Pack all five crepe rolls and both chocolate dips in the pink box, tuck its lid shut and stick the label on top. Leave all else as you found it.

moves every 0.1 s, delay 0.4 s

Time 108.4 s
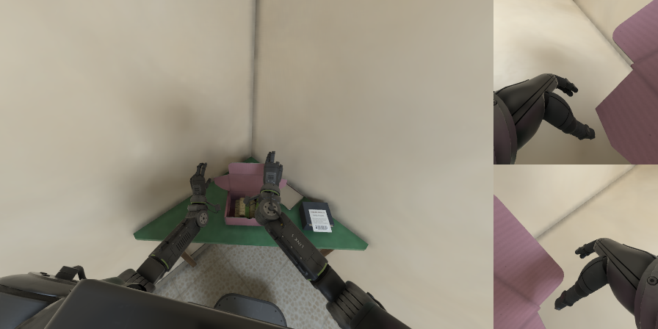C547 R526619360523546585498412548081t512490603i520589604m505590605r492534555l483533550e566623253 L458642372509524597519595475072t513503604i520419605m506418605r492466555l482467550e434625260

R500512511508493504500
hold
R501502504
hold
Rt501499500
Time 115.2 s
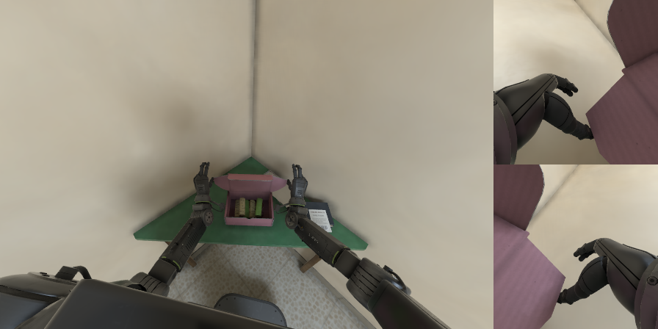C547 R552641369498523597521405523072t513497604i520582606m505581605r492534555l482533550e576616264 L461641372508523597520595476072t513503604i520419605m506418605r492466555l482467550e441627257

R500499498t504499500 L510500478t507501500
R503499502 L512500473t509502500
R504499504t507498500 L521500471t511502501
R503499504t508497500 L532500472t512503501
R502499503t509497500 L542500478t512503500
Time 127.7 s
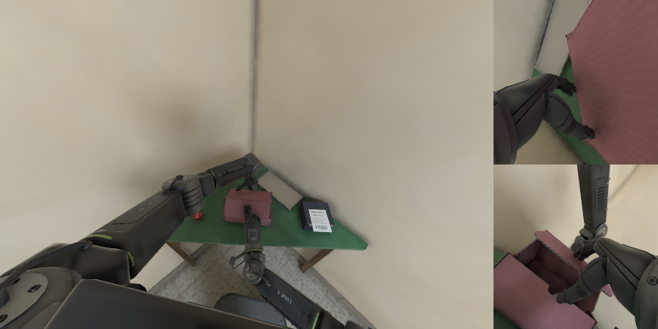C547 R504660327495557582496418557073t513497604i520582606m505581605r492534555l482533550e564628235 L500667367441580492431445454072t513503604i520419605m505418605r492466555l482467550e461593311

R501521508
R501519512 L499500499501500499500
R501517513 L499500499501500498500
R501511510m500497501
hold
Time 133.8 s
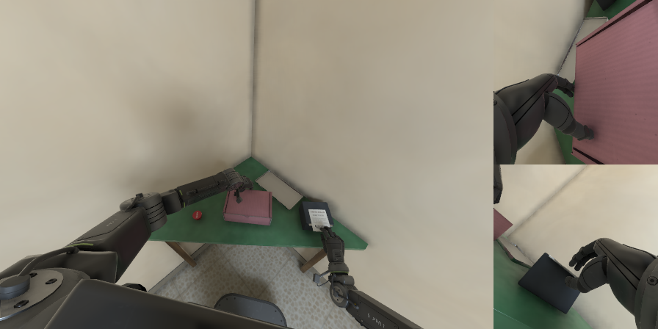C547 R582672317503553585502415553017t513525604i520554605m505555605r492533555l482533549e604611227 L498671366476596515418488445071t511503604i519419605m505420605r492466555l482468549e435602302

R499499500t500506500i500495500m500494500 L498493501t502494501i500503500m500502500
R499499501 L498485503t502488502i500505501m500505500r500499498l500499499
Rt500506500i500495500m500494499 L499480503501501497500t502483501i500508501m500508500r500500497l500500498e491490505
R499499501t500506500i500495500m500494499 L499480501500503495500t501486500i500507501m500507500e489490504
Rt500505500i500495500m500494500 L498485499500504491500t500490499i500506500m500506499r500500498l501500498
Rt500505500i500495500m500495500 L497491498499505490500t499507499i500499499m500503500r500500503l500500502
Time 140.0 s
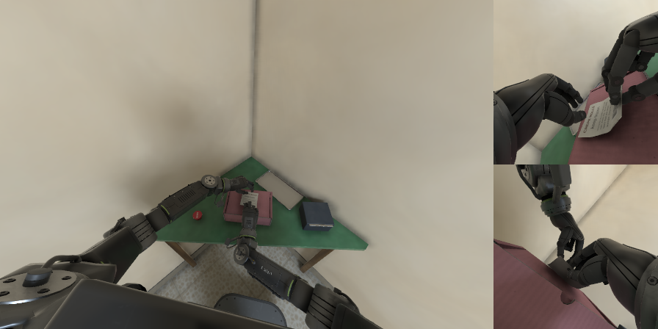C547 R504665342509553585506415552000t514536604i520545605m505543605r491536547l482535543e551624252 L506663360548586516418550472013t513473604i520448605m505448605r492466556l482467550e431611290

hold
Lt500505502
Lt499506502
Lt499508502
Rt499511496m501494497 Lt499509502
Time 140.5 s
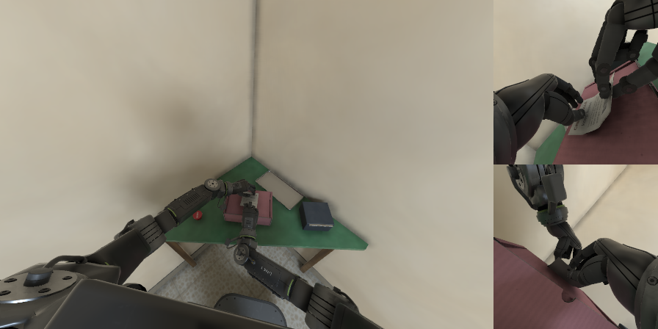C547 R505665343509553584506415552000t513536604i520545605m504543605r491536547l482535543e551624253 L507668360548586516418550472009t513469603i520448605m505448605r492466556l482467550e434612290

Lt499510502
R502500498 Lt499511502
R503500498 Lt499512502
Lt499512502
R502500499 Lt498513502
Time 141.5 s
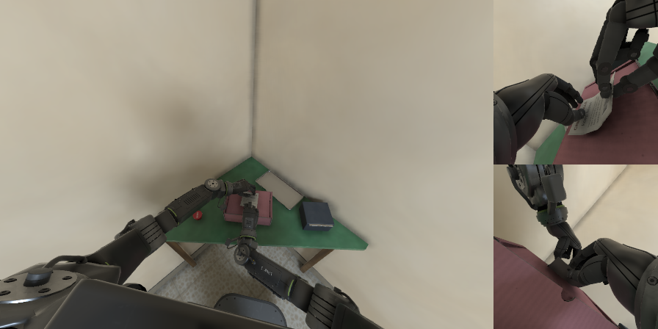C547 R505666342509553584506415552000t513536604i520545605m505544605r491536547l482535543e551624253 L508668360548586516418550472009t513470603i520448605m505448605r492466556l482467550e434612290

Lt498517502
Rt500498500i500502500m500502500
Rt499498500i500502500m500502500 Lt498518502
Rt499496500i500504500m500503500
Rt498489500i500509500m500509500r500499503l500500502 Lt498517502
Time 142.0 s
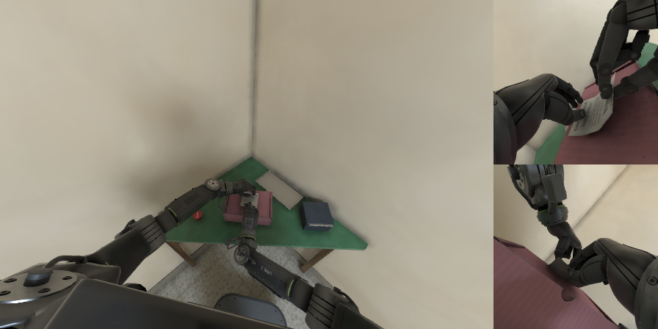C547 R505666342509553584506415552000t514535604i520546605m505545605r491536547l482535543e551624253 L508667360548586516418550472010t513471604i520448605m505448605r492466556l482467550e434612290

Rt498484499i500511500m500512500l500499503 Lt498517502
Rt498483499r500498504 Lt498517502
R500499499t498487499r500499504l501498504 Lt498518502
Rr500499504l501499504
Rr500500504 Lt497518502
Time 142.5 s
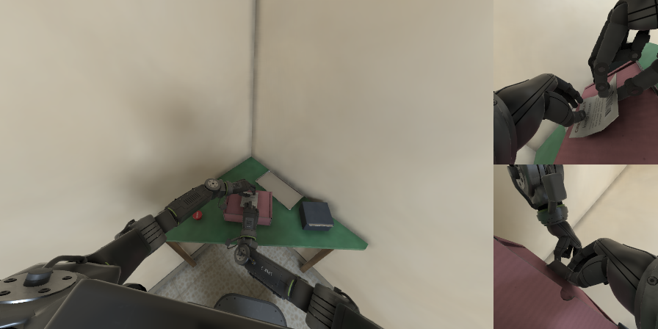C546 R505666342509553584506415552011t514528604i520552605m505551605r491535549l482535544e551624253 L508667360548586516418550472012t513472604i520448605m505448605r492466556l482467550e434612290

R500498495r500500502
R499497492t498495501r500500501l500500501 Lt496518502
R499496486t499496501
R498497480t499498501
R498499474t500501501
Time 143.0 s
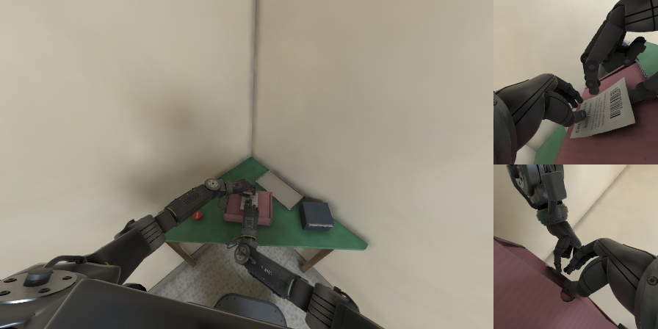C547 R505665343509553585506415552029t513517603i520559605m505559605r492534555l482533549e551624253 L508667360548586516418550472012t513473604i520448605m505448605r492466556l482467550e434612290

R499502470t501505500 Lt497518502
R501507473t501506500 L499504499
R505514482
R507516495
R508515506
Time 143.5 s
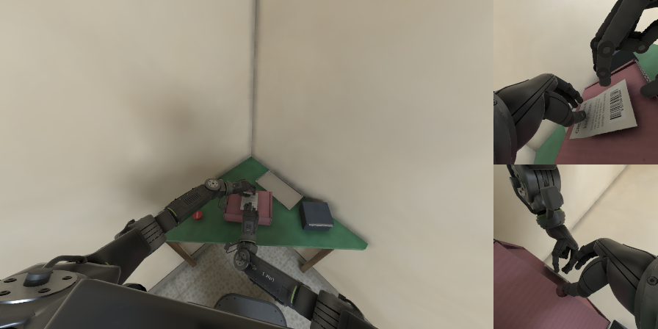C546 R504665336509553584506415553032t511514604i520559605m505559605r492534555l482533550e554626247 L508667360548586516418550472012t513473604i520448605m505448605r492466556l482467550e434612290

R507510510
hold
hold
hold
Lt497517502
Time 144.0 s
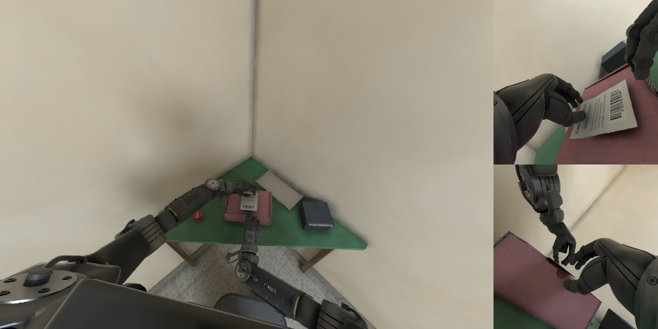C546 R506669332509553585506415552027t512519604i520559605m505559605r492534555l482533550e554626247 L508667360548586516418550472013t513473604i520448605m505448605r492466556l482467550e434612290

hold
hold
hold
R499500500
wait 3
R500500501 L499502498
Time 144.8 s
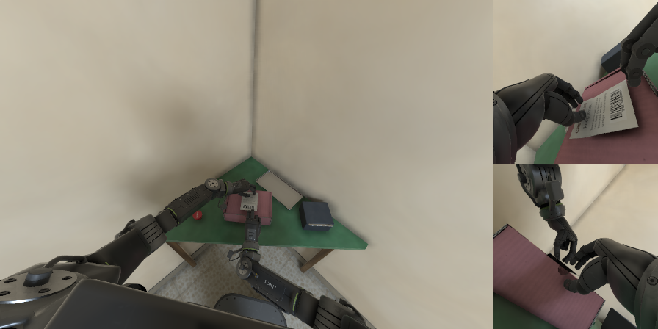C546 R507670333509553584506415552027t512519604i520559605m505559605r492534555l482533550e554626248 L508667360548586516418550472012t513473604i520448605m505448605r492466556l482467550e434612290

L499501495
L499501489e490499496
R500499501 L497501482
R500499500 L496502476
L496502472t501514502
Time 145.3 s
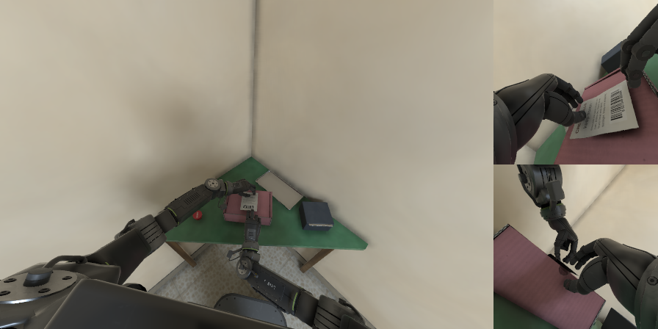C546 R507671333509553584506415552027t512519604i520559605m505559605r492534555l482533550e553626248 L508667360548586516418550472013t512474604i520448605m505448605r492466556l482467550e433612290

L497502471t504513502
L497502471t507513502
Rt501501500 L498503473t508512502
Rt501502500 L498504476t508510502
L499505482t508509501
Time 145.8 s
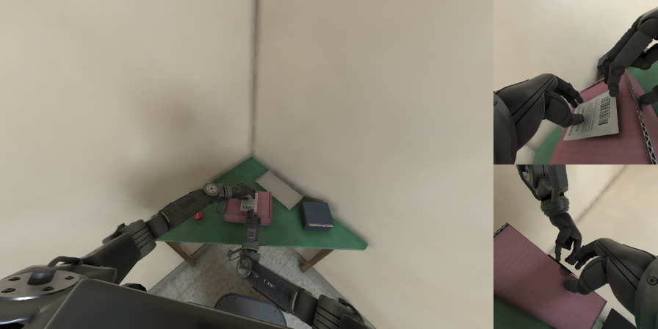C547 R507671334509553584506415553027t512519604i520559605m505559605r492534555l482533550e553626248 L507667352547586517418550472015t506476605i520448605m505448605r492466556l482467550e426612285

L500506488t507508501
Lt507508501
L501505496
Lt507509501
Rt501502500 Lt507509501
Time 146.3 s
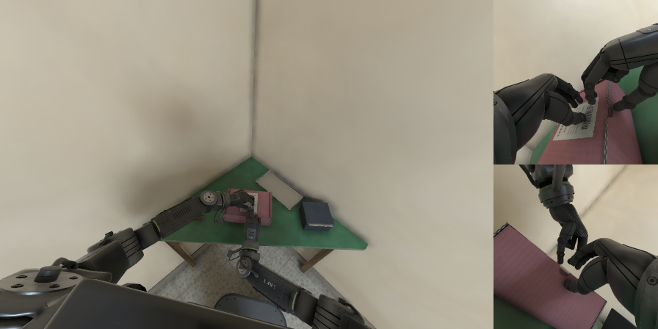C546 R507671334509553584506415553027t512519604i520559605m505559605r492534555l482533550e553626248 L506667345547586517418550472015t511476605i520448605m505448605r492466556l482467550e422613281

hold
hold
R501498496t501496500i500506500m500506500 L502494497t505516501i500494500m500494500
R502494491t501488500i500512500m500512500 L501484497t504523500i500489500m500488500
R505484484t501483500i500513500m500514500 L495470497t503529499i500485500m500485500
R509474478t500488500i500509500 L487459496t500523497e467474509
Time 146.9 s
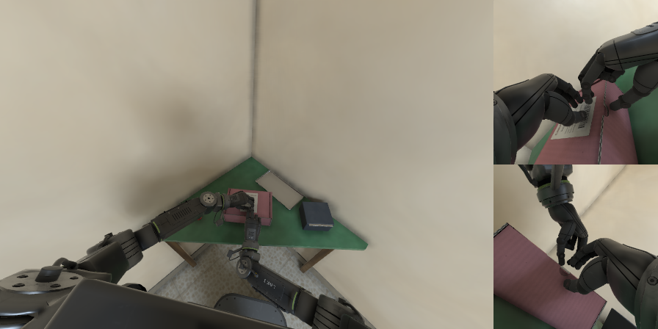C546 R507671334509553584506415553027t512519605i520559605m505559605r492534555l482533550e553626248 L506668344547586517418550472013t514474604i520448605m505448605r492466556l482467550e422613281

R518462476500500500500t499495500 L474454494t496501499
R527454477m500501500 L461455492t497491500
R535453481 L450461491t497488501
R537457485 L444469490
R533467489 L447478491t498496500
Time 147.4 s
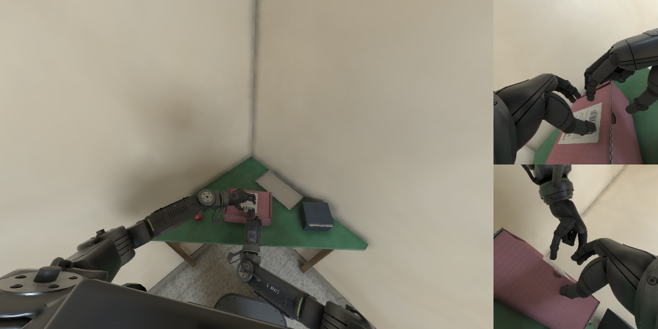C547 R508665329509553584506415553055t513505605i520572605m505573605r492534555l482533550e561627241 L503659343547587517418550472056t518502604i520433605m505433606r492466556l482467550e412606282

R527477492 L456486492
R517487495 L471492495t499499500
L485497497
hold
hold
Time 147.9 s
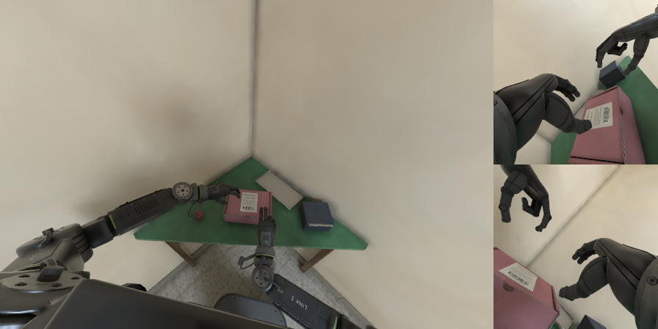C547 R521649323509554584506416553055t512505605i520573605m505573605r492534555l482533550e578625233 L484646340547587516418550472045t514490604i520432605m505432606r492466556l482467550e397596275

R501499499
hold
hold
hold
hold
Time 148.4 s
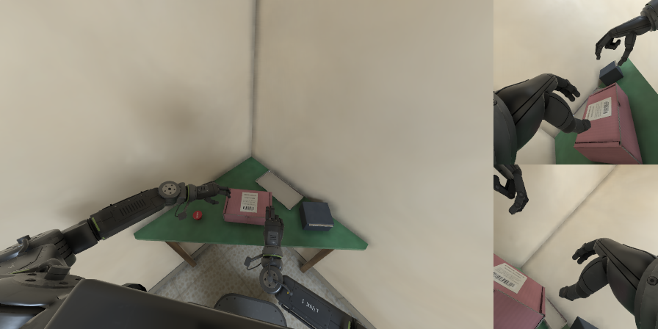C547 R524647322509553584506415553055t512505605i520573605m505573605r492534555l482533550e580625232 L478644339548586516418550472045t513490604i520432605m505432606r492466556l482467550e395595273

hold
hold
hold
hold
hold
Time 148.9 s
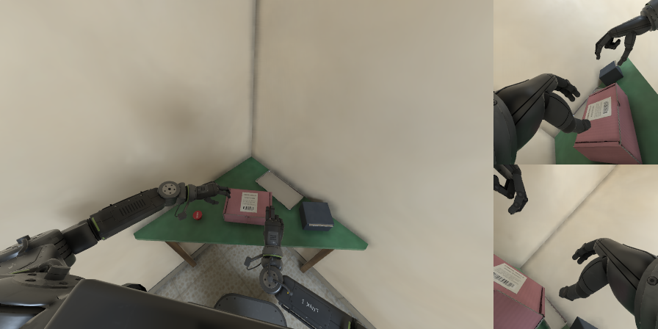C547 R524647322509553584506415553055t512505605i520573605m505573605r492534555l482533550e580625232 L478644339548586516418550472045t513490604i520432605m505432606r492466556l482467550e395595273

hold
hold
hold
hold
hold
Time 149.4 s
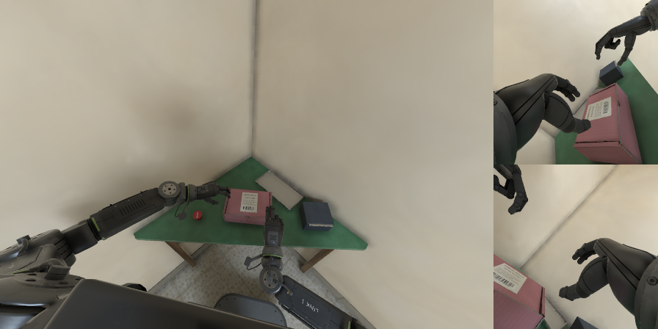C547 R524647322509553584506415553055t512505605i520573605m505573605r492534555l482533550e580625232 L478644339548586516418550472045t513490604i520432605m505432606r492466556l482467550e395595273

done
